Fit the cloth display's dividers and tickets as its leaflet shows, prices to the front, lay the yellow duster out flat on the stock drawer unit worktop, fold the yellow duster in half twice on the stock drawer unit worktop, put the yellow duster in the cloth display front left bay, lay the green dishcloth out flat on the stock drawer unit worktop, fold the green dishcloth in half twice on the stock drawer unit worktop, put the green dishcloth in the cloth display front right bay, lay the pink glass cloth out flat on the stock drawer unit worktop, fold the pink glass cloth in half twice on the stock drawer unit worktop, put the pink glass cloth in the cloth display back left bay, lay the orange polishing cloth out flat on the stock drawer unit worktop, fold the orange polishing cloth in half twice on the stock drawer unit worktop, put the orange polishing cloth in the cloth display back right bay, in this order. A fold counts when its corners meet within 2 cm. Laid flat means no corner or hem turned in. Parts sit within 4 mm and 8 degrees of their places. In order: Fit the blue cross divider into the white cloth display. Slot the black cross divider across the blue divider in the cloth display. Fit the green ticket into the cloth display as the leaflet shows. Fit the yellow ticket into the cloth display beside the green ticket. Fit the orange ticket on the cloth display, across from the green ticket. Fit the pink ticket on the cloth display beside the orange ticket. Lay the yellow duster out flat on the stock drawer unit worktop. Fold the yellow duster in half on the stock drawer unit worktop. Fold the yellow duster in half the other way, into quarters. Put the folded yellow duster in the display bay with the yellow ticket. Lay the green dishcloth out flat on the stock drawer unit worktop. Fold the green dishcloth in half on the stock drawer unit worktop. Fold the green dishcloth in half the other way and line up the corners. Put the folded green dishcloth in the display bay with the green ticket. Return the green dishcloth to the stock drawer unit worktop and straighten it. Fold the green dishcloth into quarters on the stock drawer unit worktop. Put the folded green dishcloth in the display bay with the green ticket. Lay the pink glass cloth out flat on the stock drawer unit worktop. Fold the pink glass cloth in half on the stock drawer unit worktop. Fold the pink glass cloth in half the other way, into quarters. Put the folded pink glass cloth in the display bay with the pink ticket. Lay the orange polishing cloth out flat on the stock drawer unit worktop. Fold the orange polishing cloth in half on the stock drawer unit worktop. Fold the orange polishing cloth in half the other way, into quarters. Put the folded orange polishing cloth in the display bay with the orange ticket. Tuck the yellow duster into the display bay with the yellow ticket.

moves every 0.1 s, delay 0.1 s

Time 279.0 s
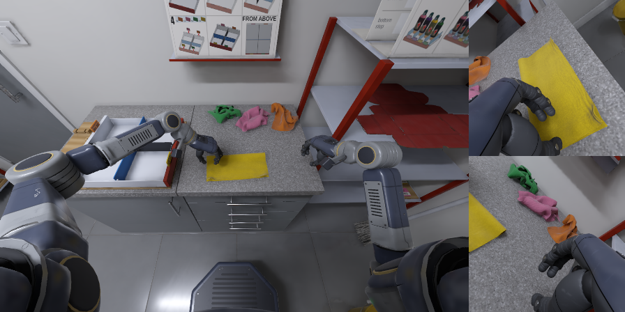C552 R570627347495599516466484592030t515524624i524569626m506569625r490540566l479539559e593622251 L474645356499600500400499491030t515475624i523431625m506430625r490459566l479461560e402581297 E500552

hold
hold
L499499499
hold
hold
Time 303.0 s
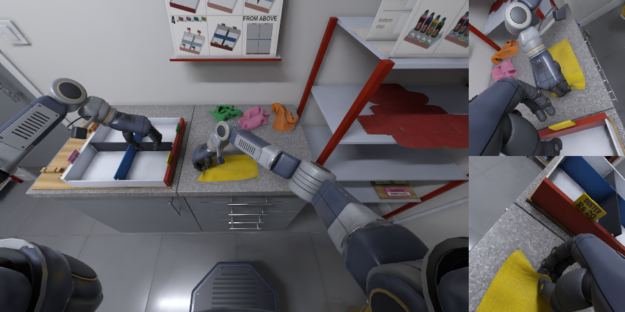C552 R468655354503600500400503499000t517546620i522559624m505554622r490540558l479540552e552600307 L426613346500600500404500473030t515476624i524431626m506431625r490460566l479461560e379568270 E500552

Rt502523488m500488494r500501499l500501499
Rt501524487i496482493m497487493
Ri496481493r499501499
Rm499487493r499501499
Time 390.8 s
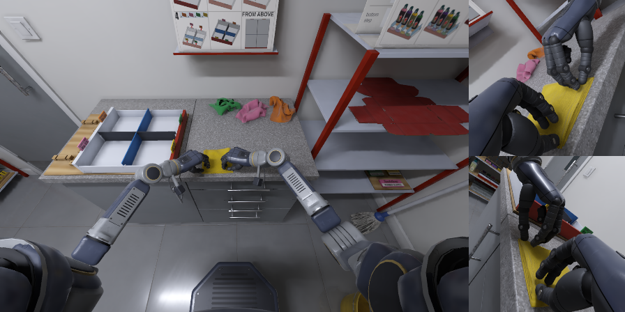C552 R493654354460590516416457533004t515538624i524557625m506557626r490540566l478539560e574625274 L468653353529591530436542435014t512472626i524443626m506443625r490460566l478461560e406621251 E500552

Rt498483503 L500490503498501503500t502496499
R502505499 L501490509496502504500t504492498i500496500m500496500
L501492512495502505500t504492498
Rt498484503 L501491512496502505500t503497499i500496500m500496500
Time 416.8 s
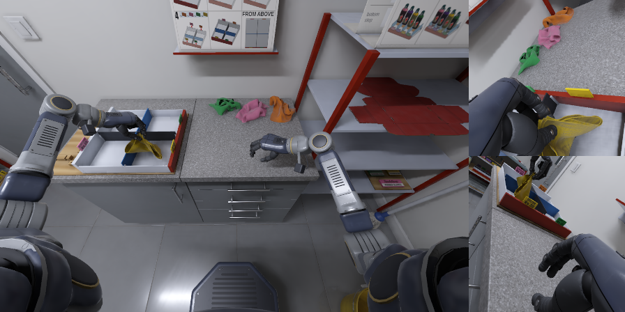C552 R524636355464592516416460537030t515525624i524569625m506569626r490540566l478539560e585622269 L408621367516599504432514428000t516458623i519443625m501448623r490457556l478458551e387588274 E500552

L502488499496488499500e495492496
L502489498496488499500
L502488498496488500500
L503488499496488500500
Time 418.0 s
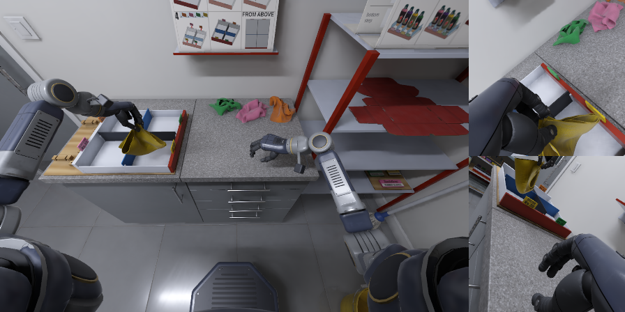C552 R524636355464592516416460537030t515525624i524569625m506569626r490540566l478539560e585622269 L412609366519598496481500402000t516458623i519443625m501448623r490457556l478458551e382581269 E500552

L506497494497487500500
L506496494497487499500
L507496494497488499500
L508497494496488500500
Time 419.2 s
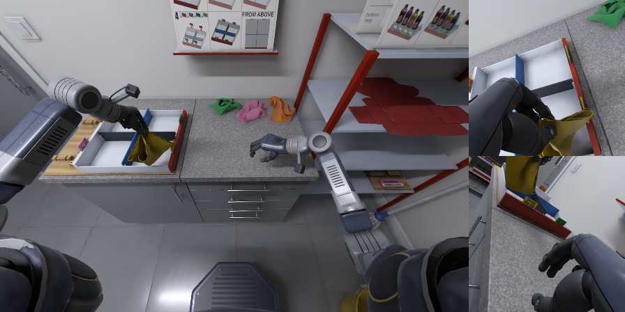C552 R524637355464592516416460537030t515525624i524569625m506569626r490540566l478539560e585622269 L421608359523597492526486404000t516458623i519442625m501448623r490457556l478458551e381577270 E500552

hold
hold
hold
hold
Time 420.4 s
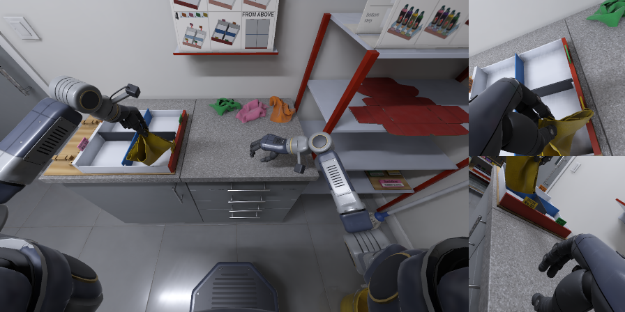C552 R524637355464592516416460537030t515525624i524569625m506569626r490540566l478539560e585622269 L421608359523597492526486404000t516458623i519442625m501448623r490457556l478458551e381577270 E500552

hold
L502501499500500497500
L504503500500501494500
L505505501500502492500
L506505502500502490500
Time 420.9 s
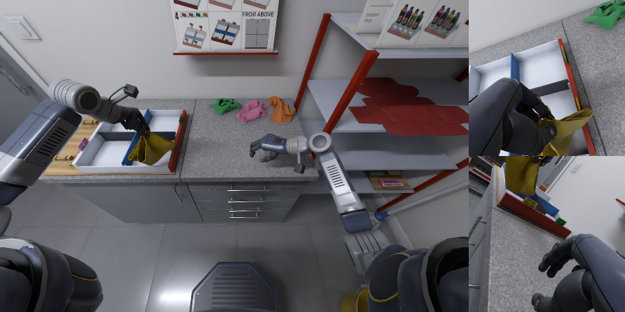C552 R524637355464592516416460537030t515525624i524569625m506569626r490540566l478539560e585622269 L423610359530595492523484404000t516458623i519442625m501448623r490457556l478458551e381580269 E500552

L506506503500502489500
L506508502499502489500
L504511501499501491500
L500514501499500493500
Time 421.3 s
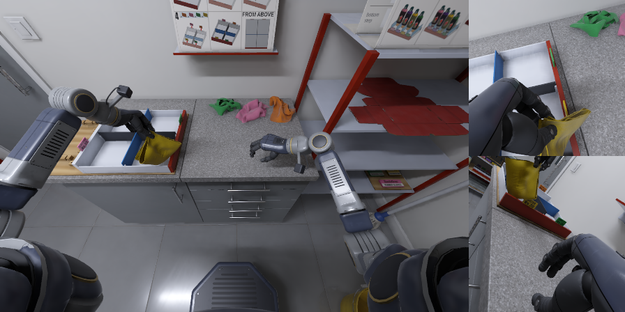C552 R524637355464592516416460537030t515525624i524569625m506569626r490540566l478539560e585622269 L425614361545589490518480404000t516458623i518442625m502449623r490457556l478458551e384586268 E500552

L496513501498499495500
L493511502498499497500
L491509504497500499500e500497505
L489506505497500501500
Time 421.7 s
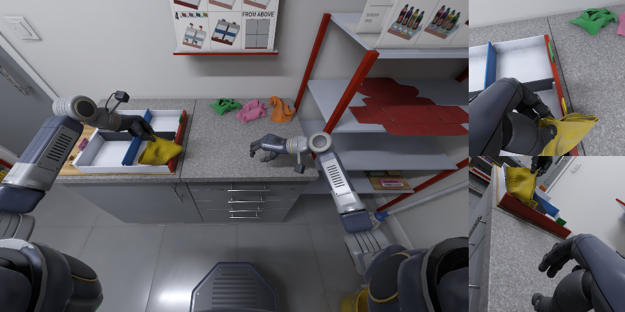C552 R524637355464592516416460537030t515525624i524569625m506569626r490540566l478539560e585622269 L423618362550586488517476404000t516458623i518442625m502449623r490457556l478458551e385589268 E500552

L488505505497500501500
L487505505497500501500
L487506505497500502500
L488507505498500502500
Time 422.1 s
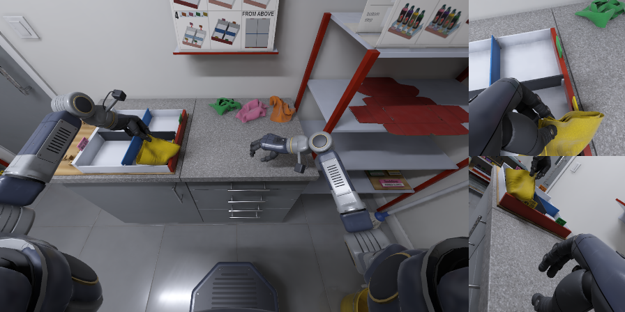C552 R524636355464592516416460537030t515525624i524569625m506569626r490540566l478539560e585622269 L416621365548586483517471406000t516458623i518442625m502449623r490457556l478458551e385586272 E500552

L489508505498500503500
L491508506497500504500
L492508506497500505500
L491508506498500505500
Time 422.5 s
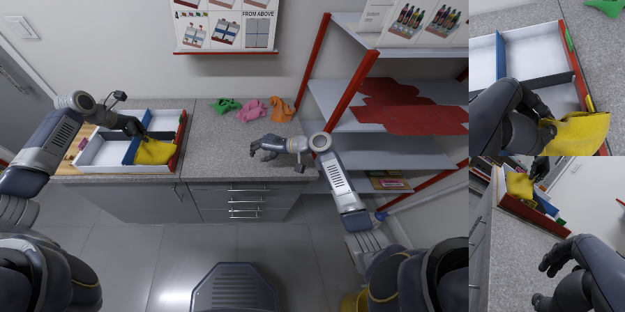C552 R524636355464592516416460537030t515525624i524569625m506569626r490540566l478539560e585622269 L412625367543588479519468407000t516458623i519442625m502449623r490457556l478458551e386584276 E500552

L491509506498500505500
L492509506497499504500
L494506505498499503500
L496504502499500503500
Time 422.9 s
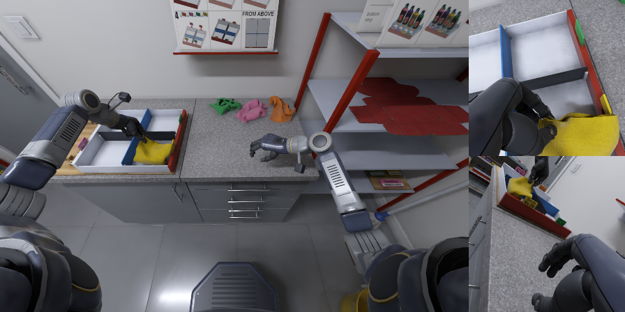C552 R524636355464592516416460537030t515525624i524569625m506569626r490540566l478539560e585622269 L408629370539589476521466408000t516458623i519442625m501449623r490457556l478458551e388583280 E500552

L498502500
hold
hold
hold
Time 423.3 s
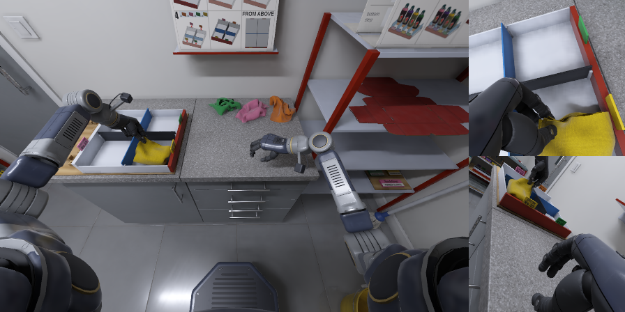C552 R524636355464592516416460537030t515525624i524569625m506569626r490540566l478539560e585622269 L407630370537590475522466409000t516458623i519442625m502449623r490457556l478458551e388582280 E500552

hold
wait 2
L500501501500500502500
L499503502499500504500
L499506504499499506500
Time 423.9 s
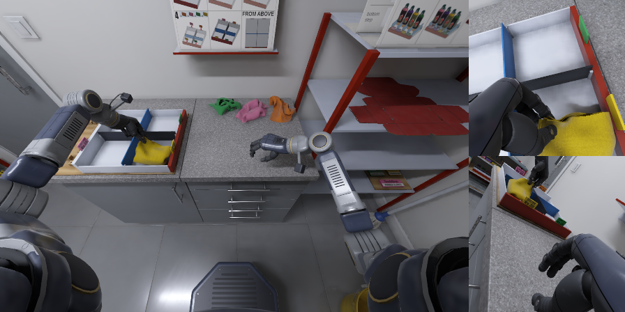C552 R524636355464592516416460537030t515525624i524569625m506569626r490540566l478539560e585622269 L407631371535590475522466409000t516458623i519442625m502449623r490457556l478458551e389582282 E500552

L498507505499499507500
L497508505498499508500
L497508505498499508500e506492511
L498508505499499509500
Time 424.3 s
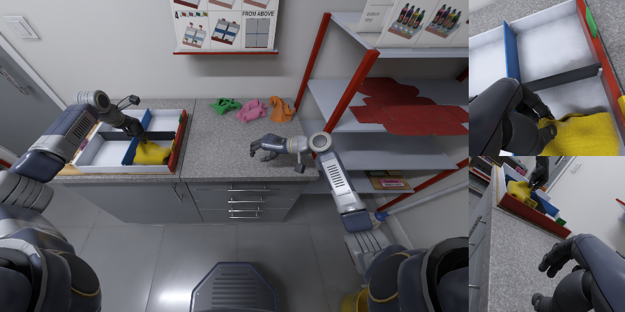C552 R524636355464592516416460537030t515525624i524569625m506569626r490540566l478539560e585622269 L405635373526593473527466410000t516458623i519442625m502449623r490457556l478458551e391580285 E500552

L499508505500499509500
L499508504500499509500
L499509504500499510500
L499509503500499510500
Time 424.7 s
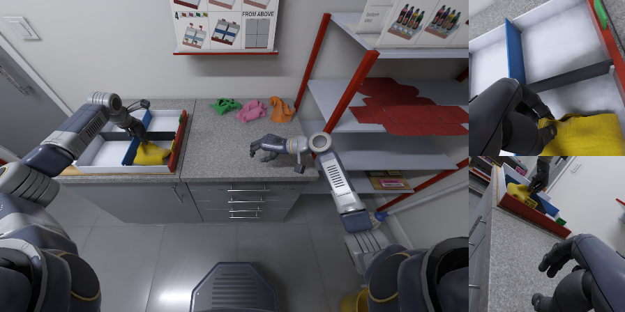C552 R524637355464592516416460537030t515525624i524569625m506569626r490540566l478539560e585622269 L403639376514595472533469411000t516458623i519442625m502449623r490457556l478458551e393579289 E500552

L500509503500499510500
L500510502500499509500
L500511501501499508500
L501511500501499507500
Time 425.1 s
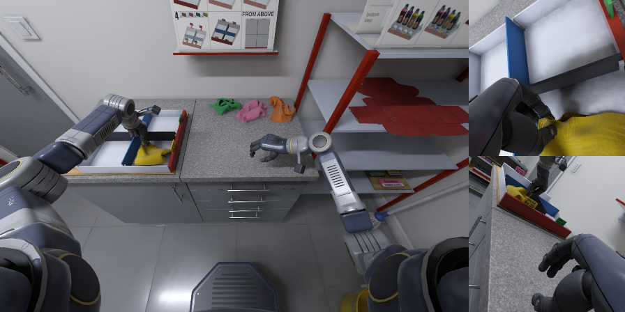C552 R524637355464592516416460537030t515525624i524569625m506569626r490540566l478539560e585622269 L402644377500596472538474411000t516458623i519442625m502449623r490457556l478458551e395580291 E500552

L502510499501499506500
L501508499501499504500
L501505499501499502500
L501502499
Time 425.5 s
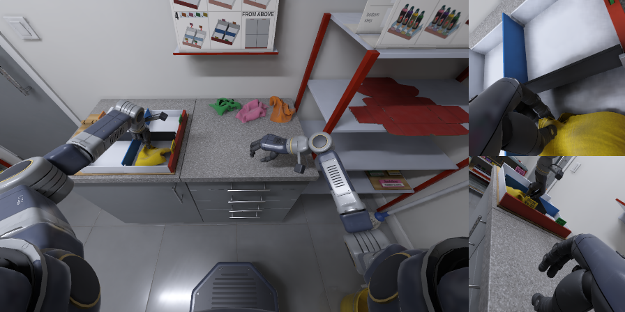C552 R524636355464592516416460537030t515525624i524569625m506569626r490540566l478539560e585622269 L402648378494596473541478412000t516458623i518442625m502449623r490457556l478458551e397581292 E500552

hold
hold
L501495498501501499500
L501489496502501498500e494494496
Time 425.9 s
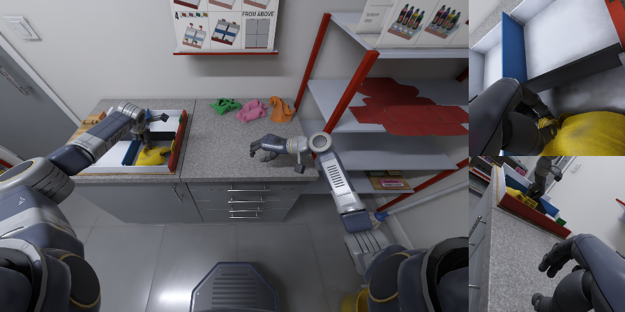C552 R524636355464592516416460537030t515525624i524569625m506569626r490540566l478539560e585622269 L403648378494596474541479412000t516458623i518442625m502449623r490457556l478458551e396581291 E500552

L501482495502502496500e491493493
L501478494502503494500e490495492
L502478494502503493500e490496491
L502478494503502494500e491495491
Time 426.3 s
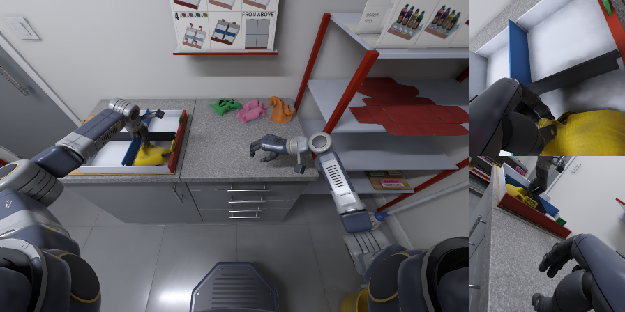C552 R524636355463592516416460537030t515525624i524569625m506569626r490540566l478539560e585622269 L403641376499597477537479409000t516458623i518442625m502449623r490457556l478458551e391578287 E500552

L503478493502502494500
L504479491502502493500
L505479491502502493500
L506479491502502494500
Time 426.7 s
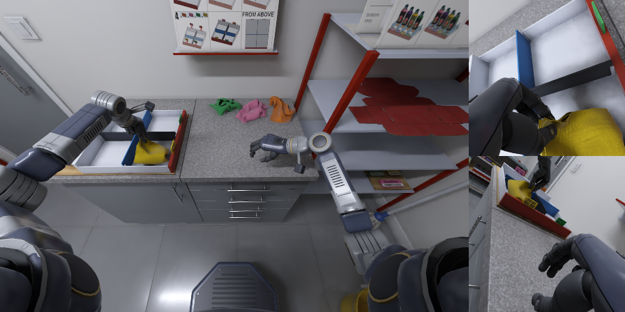C552 R524637355463592516416460537030t515525624i524569625m506569626r490540566l478539560e585622269 L405632373508598481532479408000t516457622i518442625m502449623r490457556l478458551e387578282 E500552

L506479491502501494500
L506480491502501493500
L505480491502502493500
L505479491501502493500e494495493
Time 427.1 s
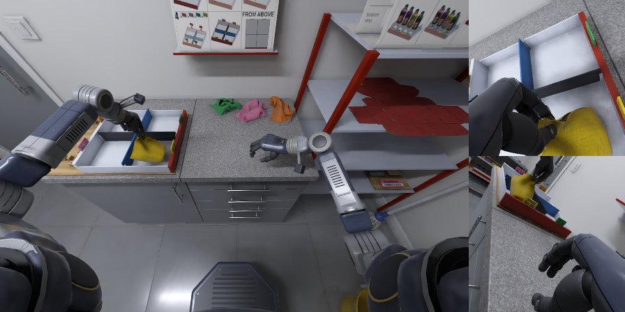C552 R524637355463592516416460537030t515525624i524569625m506569626r490540566l478539560e585622269 L408623370517597484528479406000t516457622i518442625m502449623r490457556l478458551e385577277 E500552

L505479491501501493500
L506480490501501494500
L506481489501501494500
L506481489500501494500
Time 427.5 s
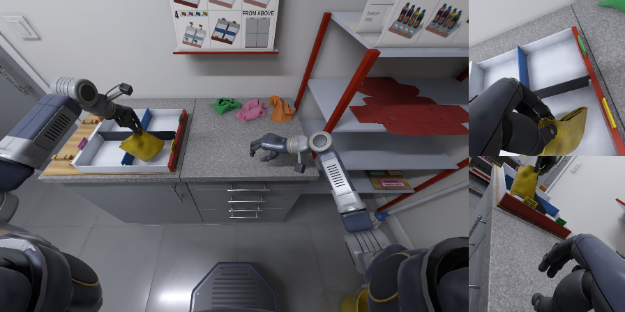C552 R524636355464592516416460537030t515525624i524569625m506569626r490540566l478539560e585622269 L410615367525596485524479405000t516457622i518442625m502449623r490457556l478458551e383575275 E500552

L506481489500501494500
L506480489500501494500
L506480489500501494500e497495495
L507481489500501494500e497494496
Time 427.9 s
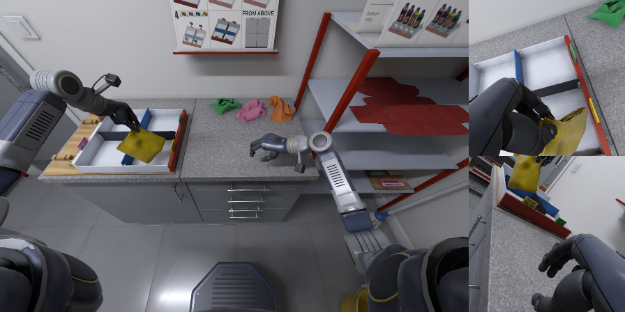C552 R524636355464592516416460537030t515525624i524569625m506569626r490540566l478539560e585622269 L413605362535593485520477405000t516457622i518442625m502449623r490457556l478458551e381574271 E500552

L507484487499501494500
L508486485499502495500
L508490483499501496500
L508495481499501496500
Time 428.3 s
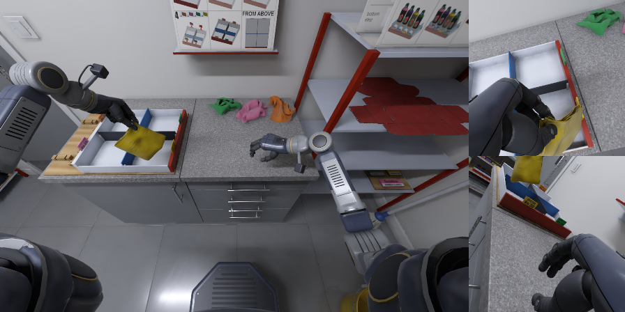C552 R524636355464592516416460537030t515525624i524569625m506569626r490540566l478539560e585622269 L416599357542590484517475405000t516457622i518442625m502449623r490457556l478458551e379574267 E500552

L508498479499501495500m503510494
L508499480499501496500
L507505482499501498500
L506511484e499508488
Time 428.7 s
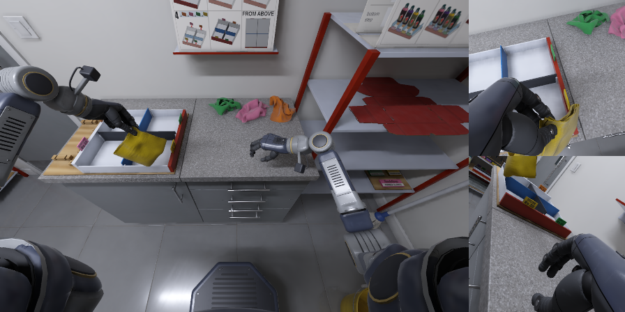C552 R524636355464592516416460537030t515525624i524569625m506569626r490540566l478539560e585622270 L419598349546587482514473405000t516457622i518442625m502449623r490457556l478458551e379577263 E500552

L504511487
L503508491
hold
hold
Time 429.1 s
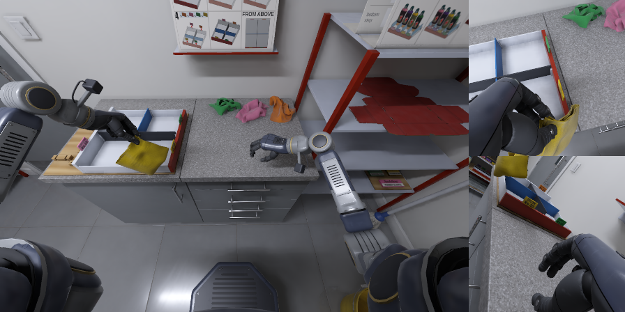C552 R524636355464592516416460537030t515525624i524569625m506569626r490540566l478539560e585622270 L421603344547587482514472405000t516457622i518442625m502449623r490457556l478458551e379581258 E500552

L501499499
hold
hold
hold
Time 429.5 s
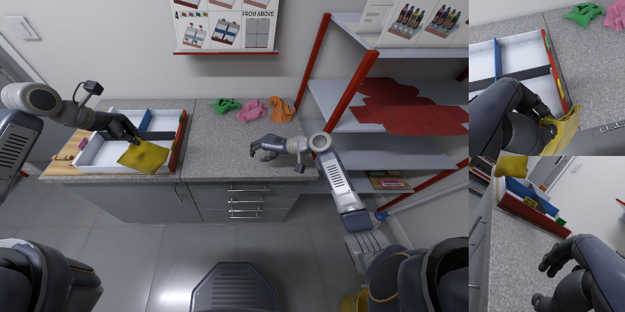C552 R524636355464592516416460537030t515525624i524569625m506569626r490540566l478539560e585622269 L421603344547587481514472405000t516457622i518442625m502449623r490457556l478458551e378581258 E500552

hold
hold
hold
hold
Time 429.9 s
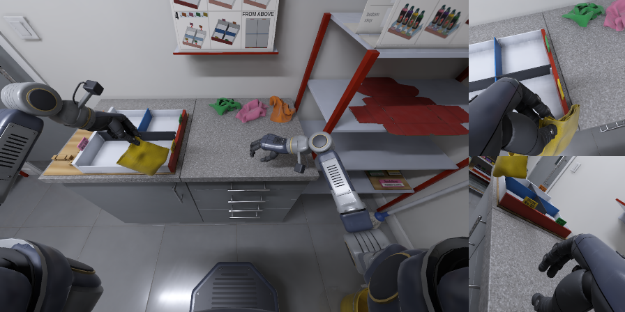C552 R524636355464592516416460537030t515525624i524569625m506569626r490540566l478539560e585622269 L421603344547587481514472405000t516457622i518442625m502449623r490457556l478458551e378581258 E500552

hold
L503503499
L506507499500499501500
L508511499
L509514499500499502500
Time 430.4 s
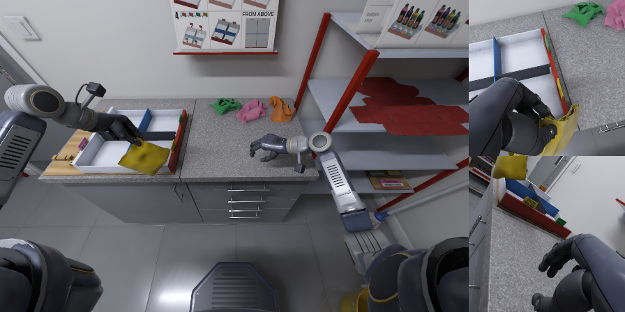C552 R524636355464592516416460537030t515525624i524569625m506569626r490540566l478539560e585622270 L423605344546587482515472405000t516457622i518442625m502449623r490457556l478458551e379582258 E500552

L508513501499498502500
L506512503
L501509508499499501500
L496507512499500500500e502496511
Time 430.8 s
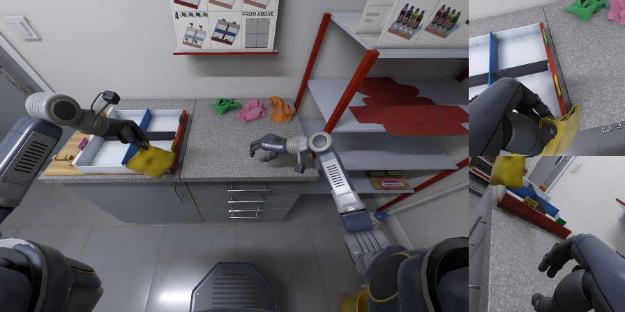C552 R524636355464592516416460537030t515525624i524569625m506569626r490540566l478539560e585622270 L425611345545587482517471406000t516457622i518442625m502449623r490457556l478458551e380584260 E500552

L494506514499500500500
L493506514498500500500
L492506512
L490506510499500501500
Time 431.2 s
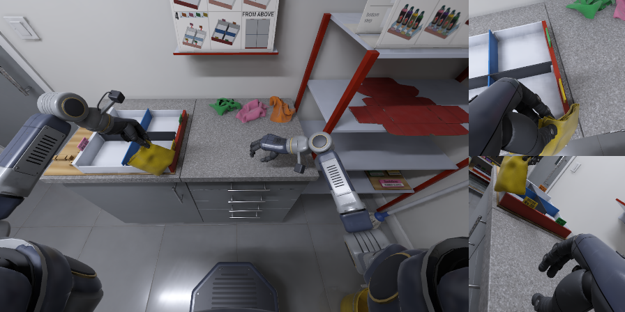C552 R524637355464592516416460537030t515525624i524569625m506569626r490540566l478539560e585622269 L422615352545587479517469407000t516457622i518442625m502449623r490457556l478458551e381583265 E500552

L489507509499500501500
L488507509499500501500
L488507508499501501500
L489507508498501502500
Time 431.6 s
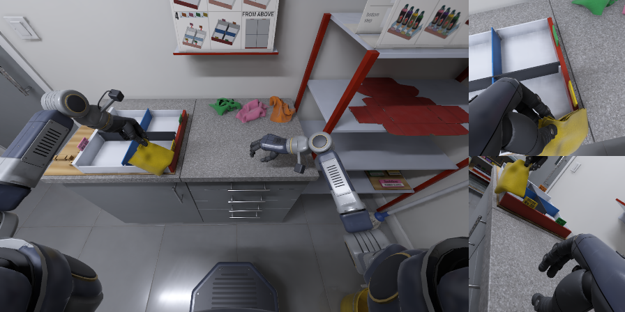C552 R524636355464592516416460537030t515525624i524569625m506569626r490540566l478539560e585622269 L418617356544587478517467407000t516457622i518442625m502449623r490457556l478458551e382583268 E500552

L490507508
L491509508499500503500
L491511508499500504500
L493511508500500505500
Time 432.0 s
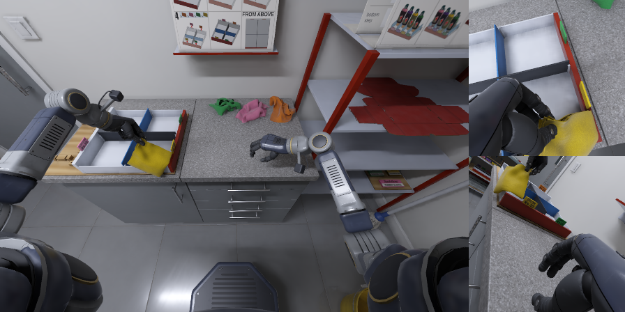C552 R524636355464592516416460537030t515525624i524569625m506569626r490540566l478539560e585622269 L412622360541588475517465408000t516457622i518442625m502449623r490457556l478458551e384582272 E500552

L494512508500500505500
L494512508499500505500e504496510
L495512508499500505500e504496510
L495512508500500505500e504499510
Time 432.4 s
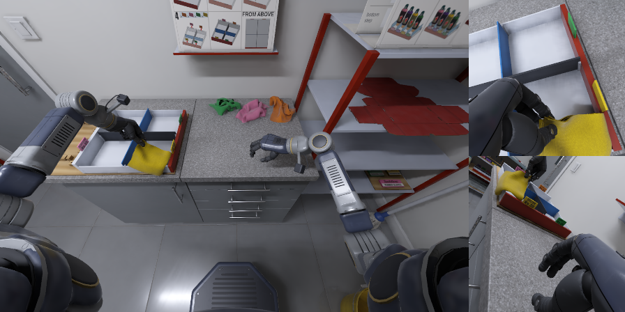C552 R524636355464592516416460537030t515525624i524569625m506569626r490540566l478539560e585622269 L409627363535590473519465408000t516457622i518442625m502449623r490457556l478458551e385582275 E500552

L496513508501500506500e505500509
L496512509502500508500
L498512509502500508500
L498512509502500508500
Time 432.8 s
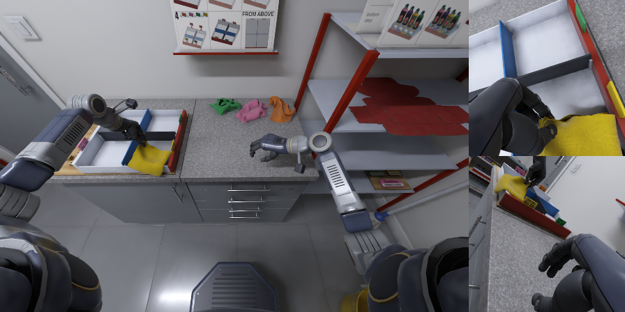C552 R524636355464592516416460537030t515525624i524569625m506569626r490540566l478539560e585622269 L406634368525593474522468408000t516457622i518442625m502449623r490457556l478458551e387581279 E500552

L499508508502500507500
L499505505501500505500
hold
L500500499
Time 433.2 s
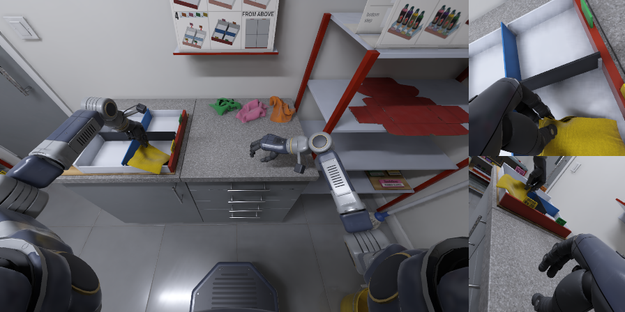C552 R524637355464592516416460537030t515525624i524569625m506569626r490540566l478539560e585622269 L405638371517595476525472407000t516457622i518442625m502449623r490457556l478458551e388581281 E500552

hold
hold
hold
hold
L500500502501499502500
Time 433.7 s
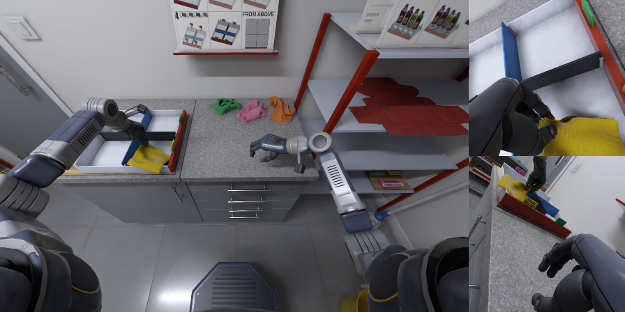C552 R524636355464592516416460537030t515525624i524569625m506569626r490540566l478539560e585622269 L405638372517596476525472407000t516457622i518442625m502449623r490457556l478458551e389581281 E500552

L500501504502499504500
L499502507503500507500
L499503509504499509500
L499504509505499509500
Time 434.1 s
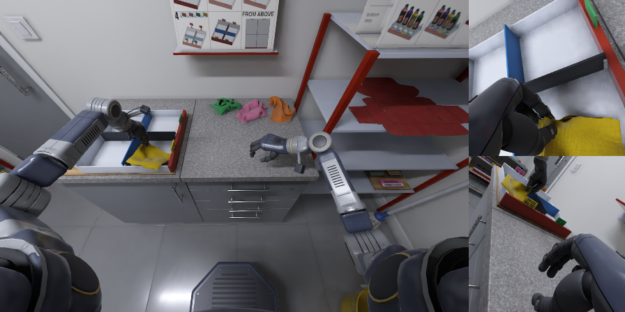C552 R524636355464592516416460537030t515525624i524569625m506569626r490540566l478539560e585622269 L404639374510597479528477407000t516457622i518442625m502449623r490457556l478458551e390581283 E500552

L499504509505499509500
L499506507505499509500
L499507507506499508500
L499508506507498508500
